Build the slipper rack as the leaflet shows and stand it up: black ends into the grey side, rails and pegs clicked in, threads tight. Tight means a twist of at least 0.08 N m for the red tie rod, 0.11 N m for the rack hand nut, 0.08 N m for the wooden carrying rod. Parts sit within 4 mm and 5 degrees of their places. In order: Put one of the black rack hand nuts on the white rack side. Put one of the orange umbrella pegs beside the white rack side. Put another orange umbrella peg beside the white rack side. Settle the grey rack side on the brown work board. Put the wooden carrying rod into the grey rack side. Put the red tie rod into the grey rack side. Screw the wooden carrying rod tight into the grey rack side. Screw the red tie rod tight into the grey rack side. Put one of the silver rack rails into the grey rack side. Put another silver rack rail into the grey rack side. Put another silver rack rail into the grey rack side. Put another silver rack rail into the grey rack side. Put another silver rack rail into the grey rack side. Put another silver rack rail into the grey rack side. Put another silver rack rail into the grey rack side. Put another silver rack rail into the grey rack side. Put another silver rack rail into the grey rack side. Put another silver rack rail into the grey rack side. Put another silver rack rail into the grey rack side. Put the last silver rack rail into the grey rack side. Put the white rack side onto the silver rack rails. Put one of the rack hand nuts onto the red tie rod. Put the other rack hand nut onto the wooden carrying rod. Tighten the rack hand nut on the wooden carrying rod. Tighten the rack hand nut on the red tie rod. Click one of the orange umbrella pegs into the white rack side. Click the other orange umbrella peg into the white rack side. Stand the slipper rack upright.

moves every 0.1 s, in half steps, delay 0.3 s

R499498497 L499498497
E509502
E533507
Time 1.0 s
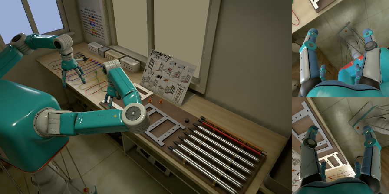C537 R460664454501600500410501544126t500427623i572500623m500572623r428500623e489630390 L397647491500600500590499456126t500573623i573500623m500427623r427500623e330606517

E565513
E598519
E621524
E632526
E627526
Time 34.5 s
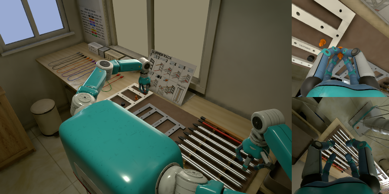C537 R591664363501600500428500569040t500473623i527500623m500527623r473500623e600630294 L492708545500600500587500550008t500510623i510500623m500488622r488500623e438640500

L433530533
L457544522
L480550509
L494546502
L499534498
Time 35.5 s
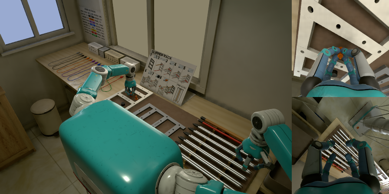C537 R591664363501600500428500569040t500473623i527500623m500527623r473500623e600630294 L468723558500600500587500550008t500510623i510500623m500488622r488500623e429649500

Lt500497499i495500498m500504498r505500498
Lt500501500i501500500m500499500r499500500
Lt500502500i502500500m500498500r498500500
Lt500503500i503500500m500497500r497500500
Lt500504500i504500500m500496500r496500500
Lt500509499i510500499m500491500r491500499
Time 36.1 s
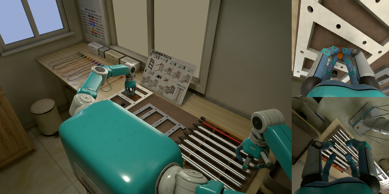C537 R591664363501600500428500569040t500473623i527500623m500527623r473500623e600630294 L468723558500600500587500550011t500511623i511500624m500486623r487500624e429649500

Lt500508499m500493500r493500499
Lt500506500m500496501r495500500
Li503500500
L500496500
L500488500
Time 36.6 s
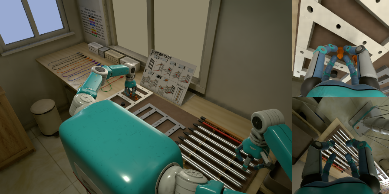C537 R591664363501600500428500569040t500473623i527500623m500527623r473500623e600630294 L468724558500600500587500550027t500520622i520500623m500479623r479500623e429649500

L499476498
L499454498
L501436494500502500500t500504500i504500500m500496500r496500500
L514450474500520500500t500513500i512500500m500488500r488500500
L529476447500542500500t500519500i519500500m500481500r482500500
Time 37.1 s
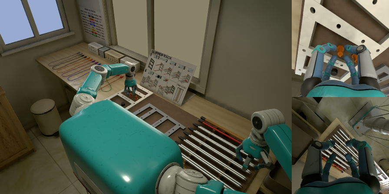C537 R591664363501600500428501569040t500473623i527500623m500527623r473500623e600630294 L468720558500600500587500550029t500521623i522500623m500478624r478500623e428648500

L542486423498562501500e477468498
L552484405497576499500e483470499
L558484396497582499500
L560488392499584498500
L561492389499588498500
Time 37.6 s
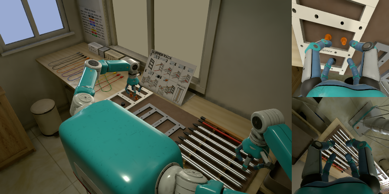C537 R591664363501600500428501569040t500473623i527500623m500527623r473500623e600630294 L476711545500600500599500515063t500539623i538500623m500462624r462500624e422639500

L561496389498588501500
L562502391498586501500
L562508391497586499500
L558512393497584499500
L557514394499582498500e558510497
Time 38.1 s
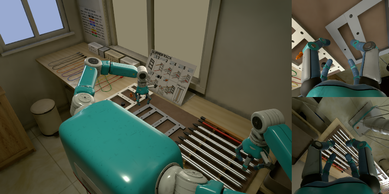C537 R591664363501600500428501569040t500473623i527500623m500527623r473500623e600630294 L493709515500600501578501437068t500541623i541500623m500459624r460500623e423636500

L552514402500576500500
L545512419500564500500
L530510444498544501500
L517504467497526499500
L506500484499512498500
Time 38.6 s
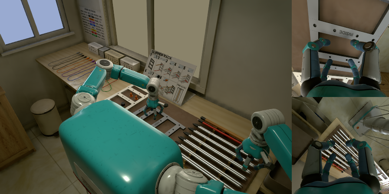C537 R591664363501600500428501569040t500473623i527500623m500527623r473500623e599630294 L509714487500600501512501401068t500541623i541500623m500459624r460500623e438639500

hold
L499498498500500500500
L500498500
hold
hold
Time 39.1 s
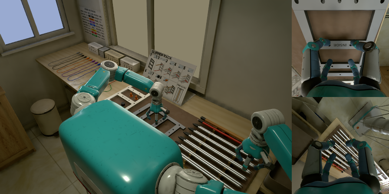C537 R591664363501600500428501569040t500473623i527500623m500527623r473500623e599630294 L512715480500600500494500400068t500541623i541500623m500459624r460500623e445641499

hold
L499506498
L502514499
L503524498
L503530498
L502532499
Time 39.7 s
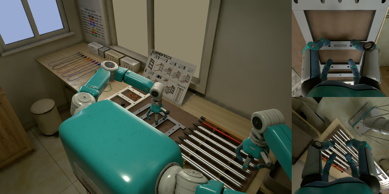C537 R591664363501600500428500569040t500473623i527500623m500527623r473500623e599630294 L512716480500600500494500400068t500541623i541500623m500459624r460500623e445641499

L499530498
L499524498
L499516498t500496500i496500500m500505500r505500500
Lt500488500i488500500m500513500r512500500
Lt500488500r512500500
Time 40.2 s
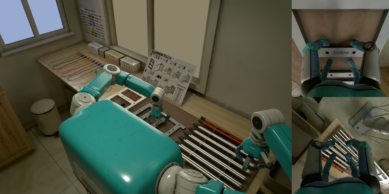C537 R591664363501600500428500569040t500473623i527500623m500527623r473500623e599630294 L513725480500600500494500400068t500541623i541500623m500459624r460500623e447646498

Lt500488500i488500500m500513499r513500499
L498502497t500489500i488500500m500514499r511500500
Lt500499500i495500500m500515499r501500500
Lt500494498i493500498m500508498r510500497
Lt500483492i477500489m500520491r526500488
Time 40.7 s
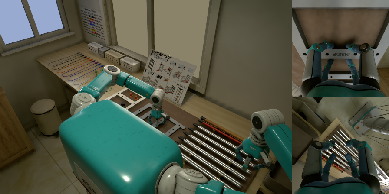C537 R591664363501600500428501569040t500473623i527500623m500527623r473500623e599630294 L513726481500600501494501400049t500528624i529500623m500466624r471500624e447647498

Lt500473485i465500478m500533481r538500476
Lt500471483i462501475m500536478r540501473
L498496497i464501476r539501474
L498484497t500473485i464501477r539501475
L499466498t500474485i464501477r539501475
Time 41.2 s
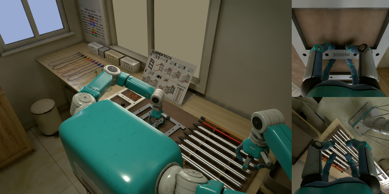C537 R591664363501600500428500569040t500473623i527500623m500527623r473500623e599630294 L513727480500600500494500400039t500525622i525500622m500473623r473500623e447648498

L501446502i464501477r539501475
L502436503i464501477r539501475
L507444507500496500500i464501477m499534480r539501475
L514462514501494502500i464502476m499534480r539502475
L517490518501492502500i464502476m499534480r539502475
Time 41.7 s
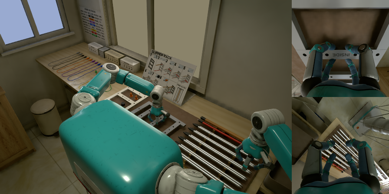C537 R591664363501600500428501569040t500473623i527500623m500527623r473500623e599630294 L513719480500600500494500400038t500525622i525500622m500473623r473500623e446645498

L517514515502494499500i464502476m499534480r539502475
R499498498 L509534511502496499500i464502476m499534480r539502475
L502544503i464502476m499534480r539502475
L499542498501500502500i464502476m499534480r539502475
L499532498i464503476m499534480r539503474
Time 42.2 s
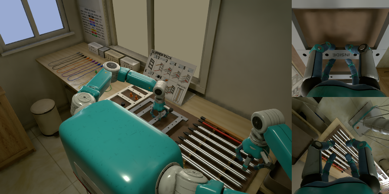C537 R591664363501600500428501569040t500473623i527500623m500527623r473500623e599630294 L517716484501600500499500400038t500525622i525500622m500473623r473500623e448642498

L499518498i464503476m499534480r539503474
L499508498i464503476m499534480r539503474
L499502498i464503476m499534480r539503474
Li464503476m499534480r539503474
Li464503476m498534480r539503474
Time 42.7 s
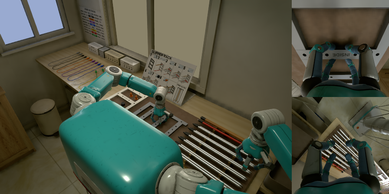C537 R591664363501600500428501569040t500473623i527500623m500527623r473500623e599630294 L517726485500600500500500400038t500525622i525500622m500473623r473500623e450648497

Li464503476m498534480r539503474
L499502498t500479490i471502484m499527487r531502483
Lt500493497i489501496m499510497r512501496
Lt500501500i501500500m500499500r499500500
Lt500502500i502500500m500498500r498500500
Lt500503500i503500500m500497500r497500500
Lt500504500i504500500m500496500r496500500
Lt500513500i514500500m500487500r487500500
Lt500515500i517500500m500485500r485500500
Lt500516500i517500501m500484500r485500500
Lt500508500i514500501m500487500r488500500
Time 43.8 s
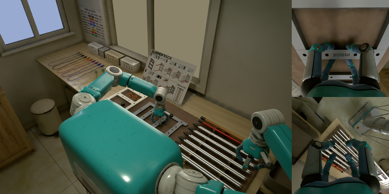C537 R591664363501600500428500569040t500473623i527500623m500527623r473500623e599630294 L517727485500600500500500400045t500529622i528500622m500470622r470500623e450649497

L497500499t500500501i511500501
L498494501t500496501r498500500
L500482500i509500501m500504500r504500500
L502454499i501500500m500507500r506500500e499472503
L499436498i494500501m500507501e492458506
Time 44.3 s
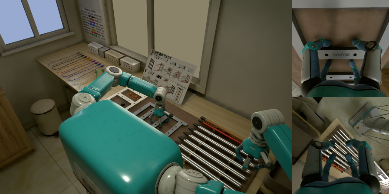C537 R591664363501600500428500569040t500473623i527500623m500527623r473500623e599630294 L517726485500600500500500400078t500545623i541500622m500453623r454500623e450649497

L497454499i493500500
L499482498i494500500
hold
Li498500500m500501500
B500500501
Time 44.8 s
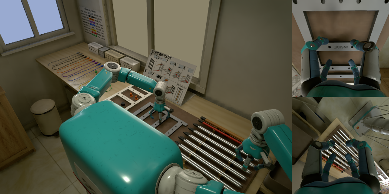C537 R591664363501600500428500569040t500473623i527500623m500527623r473500623e600631294 L517717485500600500500500400069t500541623i544500623m500458623r458500623e449642498

B501500510
B503500526
R498498501 L497498502 B504501544
B505502555
R499498503 B506503559
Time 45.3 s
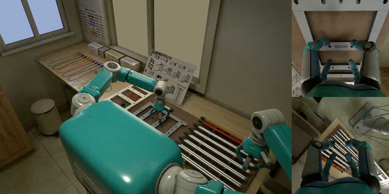C537 R591664364501600500427500568040t500473623i527500623m500527623r473500623e600631295 L516716485500600500500500400068t500541623i541500623m500459623r459500623e448642498

L499498498 B506505556
B505507544
B503509528
B501510510
R499496492 L502496495
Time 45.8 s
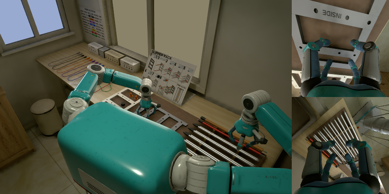C537 R593664390501600500415500552040t500473623i527500623m500527623r473500623e616631325 L495716493500600500521500402068t500541623i541500623m500459623r459500623e425642492

hold
hold
hold
hold
hold
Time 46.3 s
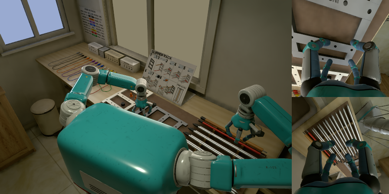C537 R592664395501600500412501548040t500473623i527500623m500527623r473500623e618631331 L490716494500600500525500403068t500541623i541500623m500459623r459500623e420642489

hold
hold
hold
L492492496494480502500t500503500i503500500m500497500r497500501 B500500500
L483486493487460505500t500512500i512500500m500489500r489500501
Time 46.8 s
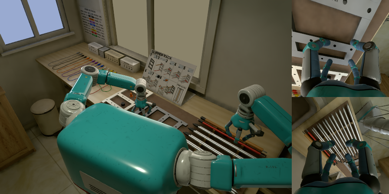C537 R592664395501600500412501548040t500473623i527500623m500527623r473500623e618631331 L489717494500600500526500403068t500541623i541500623m500459623r459500623e420642489

L474482492480442505500t500520500i520500500m500480500r481500500
L473480494477430506500t500526500i526500500m500474500r475500500
R500498500 L471480495473426509500t500523499i523500499m500477499r477500499
L470478493473422509500t500513499i515500499
L470476491473422509500t500506499
